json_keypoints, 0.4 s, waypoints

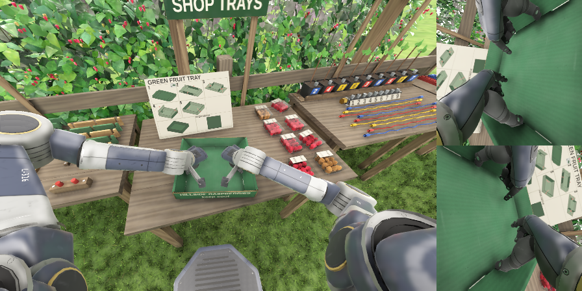R 477 -110 27, 21 -28 -94, 80 59 0, 65, tips 16 -5 124, 15 106 124, 6 44 74, -10 40 66, -22 39 59. L 490 54 23, 25 24 -94, -68 73 1, 64, tips 16 4 124, 15 -105 124, 6 -43 74, -10 -40 66, -22 -39 60. Base. Head -6 49. Camera 111 -8 580, 66 -7 -75, -10 -100 0
{"right": {"points": [452.0, -77.0, 139.5, 442.5, -135.3, 26.7, 510.8, -84.9, 26.8], "thumb": [16.3, -5.0, 123.9], "index": [15.0, 105.7, 123.6], "middle": [6.1, 43.9, 74.0], "ring": [-9.9, 40.4, 65.8], "little": [-21.6, 39.2, 59.5]}, "left": {"points": [460.1, 25.2, 136.1, 461.5, 84.2, 23.6, 518.3, 23.0, 23.1], "thumb": [15.8, 4.2, 123.6], "index": [15.1, -105.4, 123.7], "middle": [6.2, -43.3, 74.2], "ring": [-9.7, -40.4, 66.3], "little": [-21.6, -39.1, 59.7]}, "base": [0.0, 0.0, 0.000], "head": [-0.099, 0.849]}

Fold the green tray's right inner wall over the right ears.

{"right": {"points": [454.6, -98.3, 139.6, 444.8, -156.6, 26.5, 514.5, -104.4, 27.1], "thumb": [15.2, -7.9, 123.0], "index": [14.7, 105.7, 124.1], "ring": [-9.9, 40.3, 65.7], "little": [-21.0, 39.2, 59.2]}, "left": {"points": [467.1, 44.7, 136.1, 467.2, 104.9, 23.5, 526.4, 41.2, 23.2], "thumb": [12.0, 7.1, 122.9], "index": [15.0, -105.1, 123.9], "middle": [6.2, -44.2, 74.2], "little": [-21.1, -39.0, 58.9]}, "base": [-0.1, 0.2, 0.001], "head": [-0.101, 0.848]}
